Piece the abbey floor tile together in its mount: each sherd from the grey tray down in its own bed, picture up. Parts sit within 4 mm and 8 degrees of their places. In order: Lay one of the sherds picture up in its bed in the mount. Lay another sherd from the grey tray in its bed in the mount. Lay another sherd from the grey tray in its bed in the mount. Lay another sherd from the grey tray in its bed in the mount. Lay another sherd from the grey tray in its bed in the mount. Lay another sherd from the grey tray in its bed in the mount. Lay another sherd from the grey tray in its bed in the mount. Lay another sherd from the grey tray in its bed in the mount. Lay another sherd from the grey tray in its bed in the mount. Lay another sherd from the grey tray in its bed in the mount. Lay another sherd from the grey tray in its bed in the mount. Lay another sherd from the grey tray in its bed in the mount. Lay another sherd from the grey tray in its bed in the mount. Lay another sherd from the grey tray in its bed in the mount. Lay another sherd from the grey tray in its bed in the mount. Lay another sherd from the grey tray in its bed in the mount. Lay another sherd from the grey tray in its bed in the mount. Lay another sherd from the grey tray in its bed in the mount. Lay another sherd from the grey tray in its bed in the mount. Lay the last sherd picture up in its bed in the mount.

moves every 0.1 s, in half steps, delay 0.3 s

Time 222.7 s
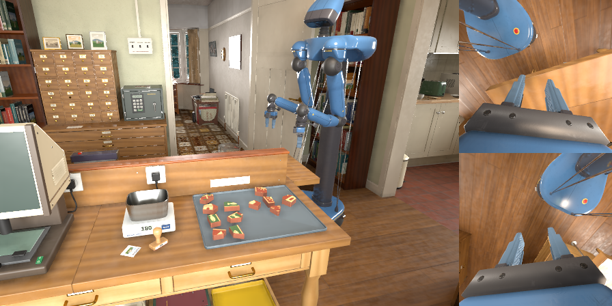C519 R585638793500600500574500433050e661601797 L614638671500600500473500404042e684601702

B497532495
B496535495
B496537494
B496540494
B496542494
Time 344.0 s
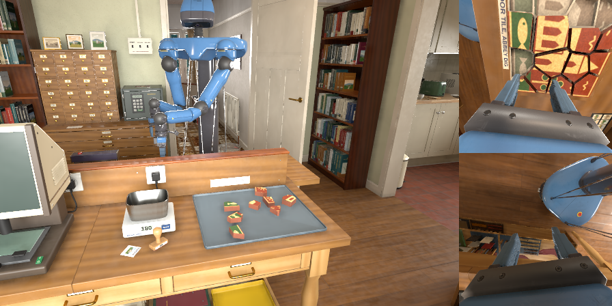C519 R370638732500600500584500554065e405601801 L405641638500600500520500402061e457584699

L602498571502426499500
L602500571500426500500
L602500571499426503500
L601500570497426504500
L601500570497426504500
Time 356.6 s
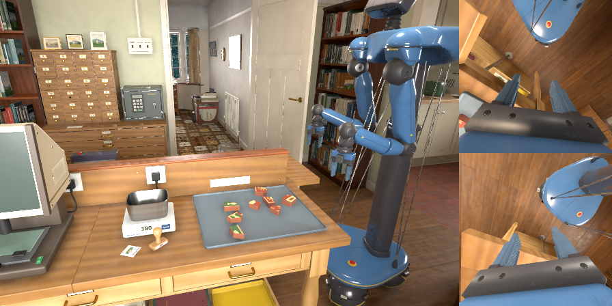C519 R639638671500600500572500431065e713601649 L631637546499600500569500428061e706601552

B514559462
B513557464
B511553466
B510547470
B508539475
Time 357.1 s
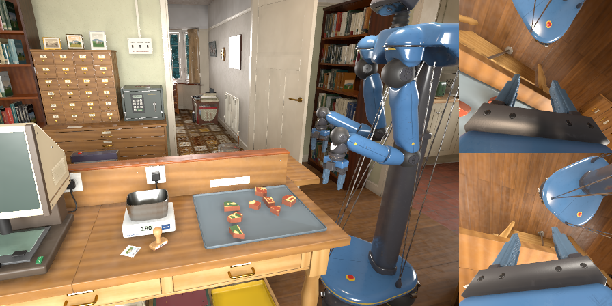C519 R639638650500600500563500422065e710601622 L614638527499600500559500419061e691601526

B507529481
B504519487
B502509494
hold
hold
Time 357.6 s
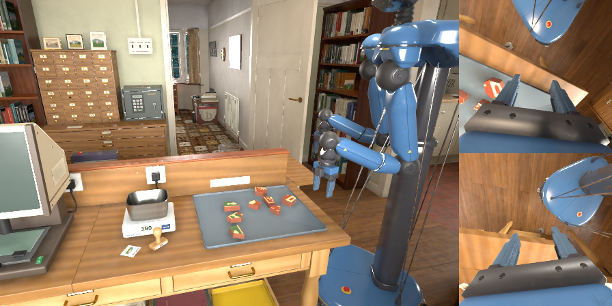C519 R636638632500600500554500416065e705601598 L599638513500600500550501414061e676601504

hold
hold
hold
hold
hold
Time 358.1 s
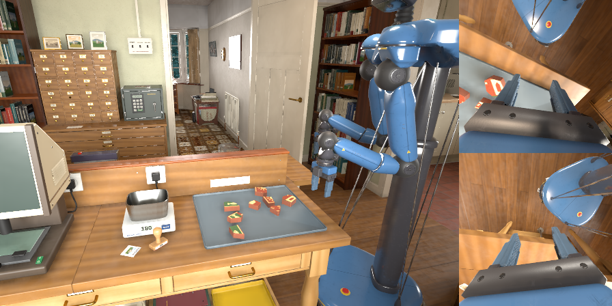C519 R637638632500600500553500415065e704601596 L598637513499600500549500413061e674601503

hold
L491498500499500503493
L476500495500500504500
L444502486500498504500
L415502479500496504500
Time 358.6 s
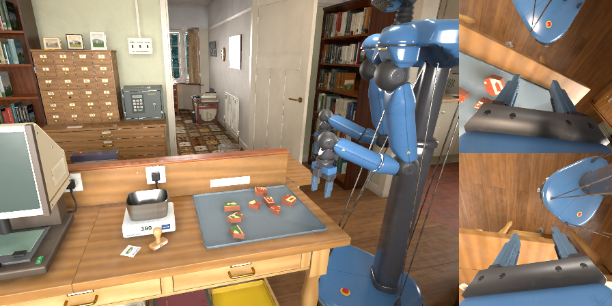C519 R636638631500600500553500415065e704601595 L598638512499600500549500413061e674601503

L394500475499492503500
L384500473501490502500
L379500472501490502500
L381500472500490500500
L383500471499490498500
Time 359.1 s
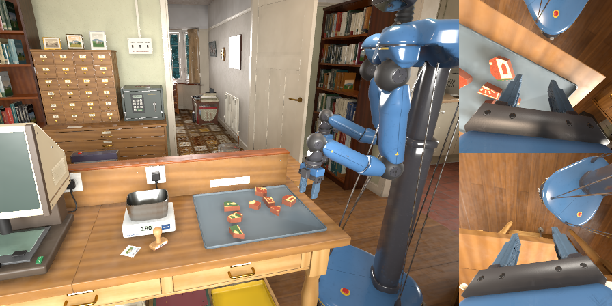C519 R636638631500600500553500415065e704601595 L580638508496600500552502415054e658605506

L383500471500490496500
L383500471500490496500
L381500472499490498500
L382502474499490498500
L385504475500492500500
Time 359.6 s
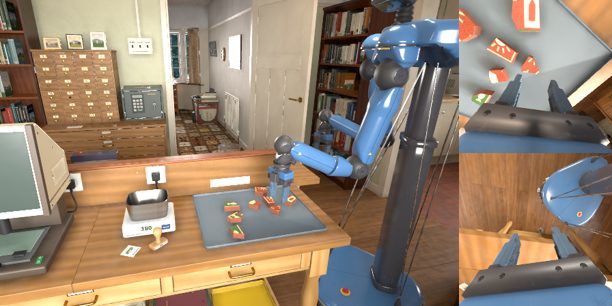C519 R636638631500600500553500415065e704601595 L544638500499600500561501421054e618601504

L394508475501494502500
L409516477499496503500
L440520488
L469520494
L490514499
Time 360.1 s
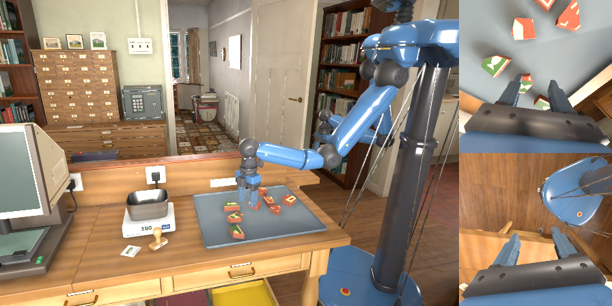C519 R636638631500600500553500415065e704601595 L516639493501600500566500425054e594590501

L498506501
L501502502
hold
hold
hold
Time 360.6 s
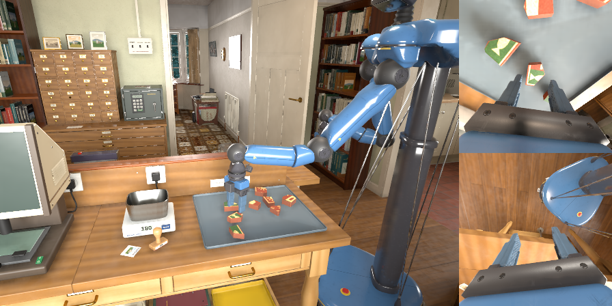C519 R636638631500600500553500415065e704601595 L507643491500600500567500426054e587584500

hold
L500516500500498500500
L503532501
L503540501
L500540500
L500530500
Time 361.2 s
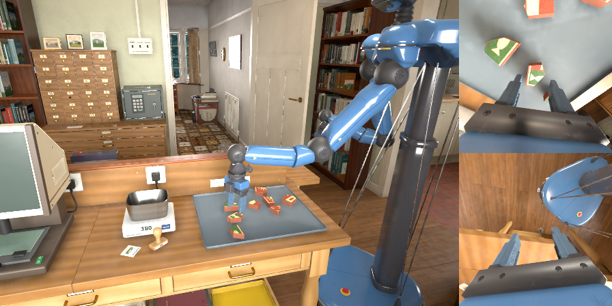C519 R636638631500600500553500415065e704601595 L507645491499600500567500426054e587584500

L500518500
L500508500
hold
hold
R500500500500500500513 L500498500500500500460
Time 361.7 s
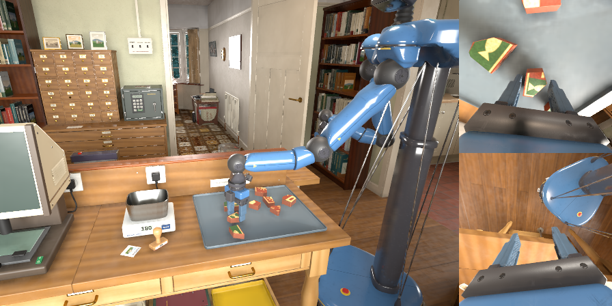C519 R636638631500600500553500415065e704601595 L507654491500600500568500426054e586583500

L500500500500500500460
L500500500500500500460
hold
L500498500500500500460
L500498500500500500490
L500498500500500500490
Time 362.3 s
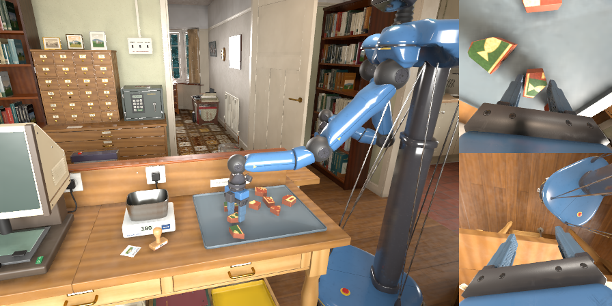C519 R636638631500600500553500415078e704601595 L507654491499600500568500426043e586583500

R496498493 L502490499500500500490
R487496480501498502500 L502476499
R470494455500490504500 L504450500500502500500
R454492430501478506500 L515430498500506500500
R443490410502462508500 L548438491500526500500
R436488403500448509500 L583458484501550497500
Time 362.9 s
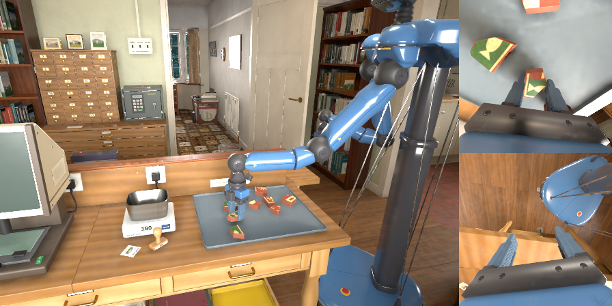C519 R635637629500600500553500415078e704601597 L507652491499600500568500426042e587584500

R434486399499442510500 L601480480501566497500
R433484397499438510500 L606492477500576500500
R433482397499438510500 L607498479500580500500
R435480396499438510500 L607500479499580498500
R435480396500438509500 L605500478498580501500
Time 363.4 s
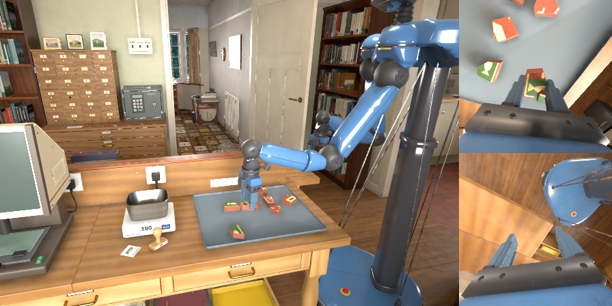C519 R617634603492600500584507446078e695604611 L525638488499600500533500406042e606596500

R433480397501438506500 L605500478496580505500
R434482399503438505500 L606500480495580503500
R436482398505438504500 L606500480494580501500
R436484398504438503500 L605500478496578500500
R434488399505440502500 L603500479496574497500
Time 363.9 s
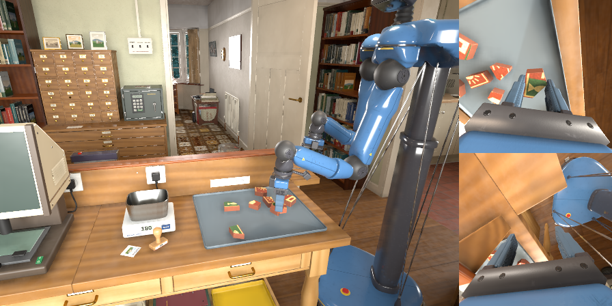C519 R601630578486599495599513495078e676606608 L551638482496600500466498406042e627604501

R434496399508440498500 L595498481496556497500
R438504402509440492500 L579498486497534499500
R441518407509450488500 L551500490499516498500
R442530413511462487500 L525502495
R451546429509476491500 L508500498
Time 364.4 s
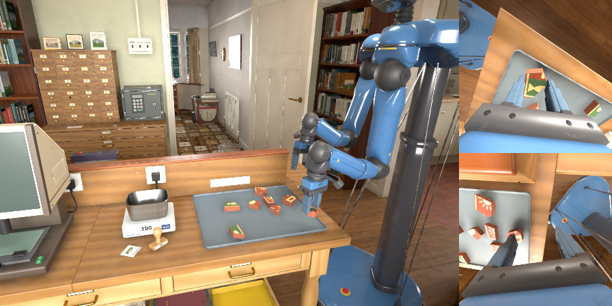C519 R584627551489599494585512551078e652600593 L579637477495600498415495448042e651606508

R462558444 L502500499
R478558469500498500500
R491544489
R497528499
R498514501
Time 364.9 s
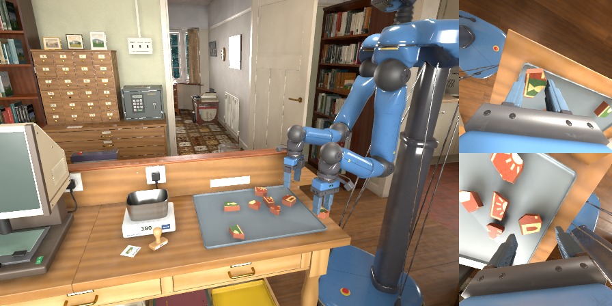C519 R570637529500600500567500574078e634587576 L586638475496600498411496454042e656605511

R498506501
hold
hold
hold
hold
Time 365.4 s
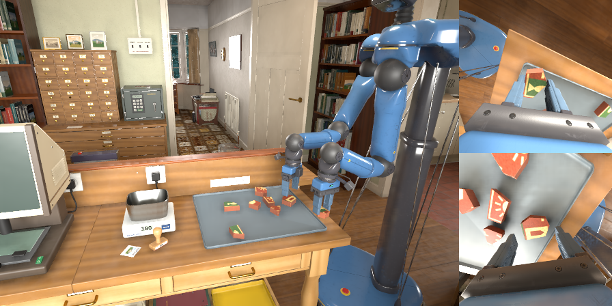C519 R569644527500600500567500575078e633586575 L586637475496600498411495454042e656605511

hold
hold
R499500503
hold
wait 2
R503514501
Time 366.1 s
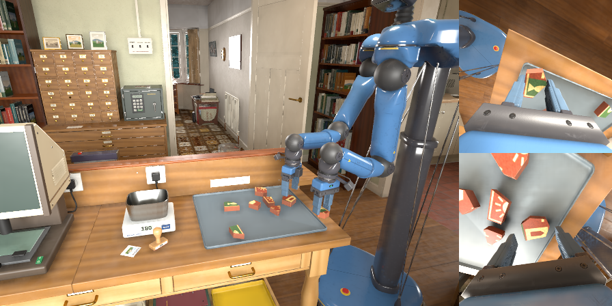C519 R568644528500600500567500575078e633586575 L586638475496600498411495454042e656605511

R503530501500502500500
R503538501
R500536500
R500528500
R500518500
R500508500
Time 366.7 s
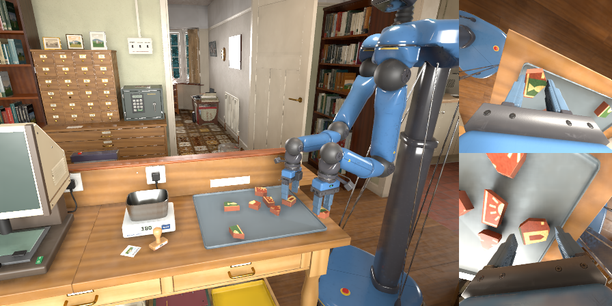C519 R569650528500600500567500574078e633586575 L586637475496600498411495454042e656605511

hold
hold
R500500500500500500460
R501500502500500500460
R500498500500500500460
hold
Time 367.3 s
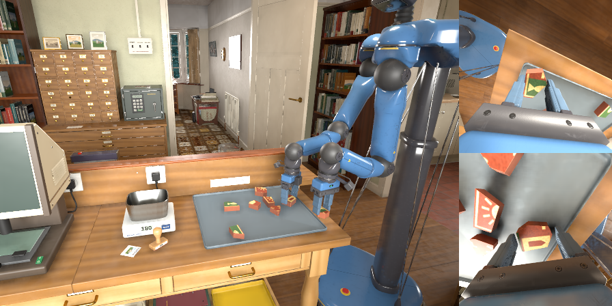C519 R569654528500600500567500574078e633586575 L586637475496600498411495454042e656605511

R500500500500500500460
R500500500500500500490
R500498500500500500490 L499500503
R500490500500500500490 L499500510
R501476502 L497498520
R504446503500502500500 L496498546
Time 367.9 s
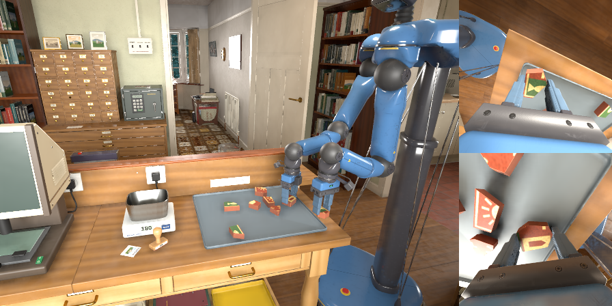C519 R569654528500600500567500574065e633586575 L586637475496600498411495454042e656605511

R510418510500506500500 L497498573
R527410533500524500500 L507498590503504501500
R547418556498544501500 L518498598504506500500
R560444570495560503500 L535498595503508498500
R561470576492570507500 L549498587503510496500
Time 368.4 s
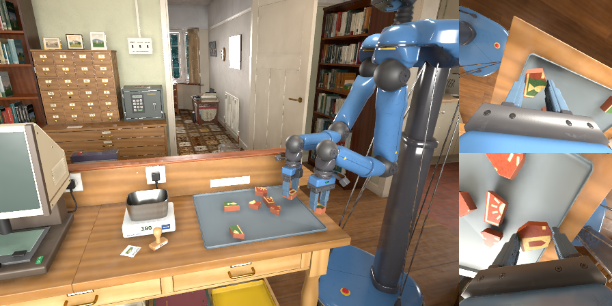C519 R569643529500600500569500573065e634587576 L585638485496600498411495454042e660605511

R561490580491576508500 L550498573503510496500
R562500582491576505500 L545500555501506497500
R561506585493578499500 L530500534501504497500
R561510588494578497500 L514498517501502497500
R557514590494578497500 L506498506501500497500
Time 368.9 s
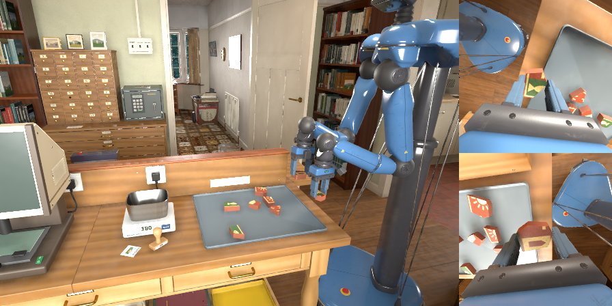C519 R586630549492600495598508517065e655602594 L596637511498600500408498462042e674601503

R557514590495578498500 L501500502
R557514590495578496500
R558514591497578495500
R558512591499578494500
R555510591499578494500
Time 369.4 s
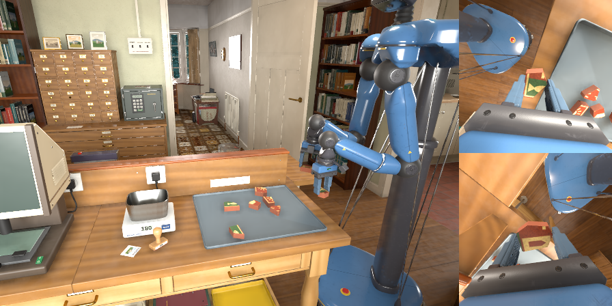C519 R601633571490599495588506453065e673606606 L599637514500600500407500463042e675601501

R554510592499578494500
R555510593500578491500
R555508593500576491500
R555506593501576493500
R556506597501572493500
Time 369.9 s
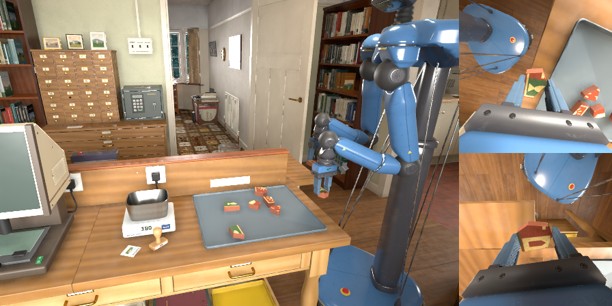C519 R616636596493600498533500405065e694604612 L599637514500600500407500463042e675601501

R555504598501564493500
R547502588502546495500
R538500573503524496500
R525498548502510499500
R511498524
